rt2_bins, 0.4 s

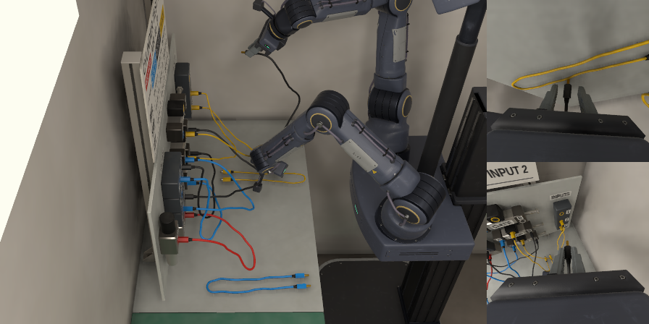R 498 -209 465, 55 -34 -77, -33 -93 17, 13. L 421 -159 31, -19 -61 -77, 87 -46 15, 39. Base. Camera 554 1254 1466, -2 -71 -71, -100 2 0

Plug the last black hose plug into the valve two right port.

0 128 128 128 128 128 128 255 128 128 128 128 128 128 254 128 128 128
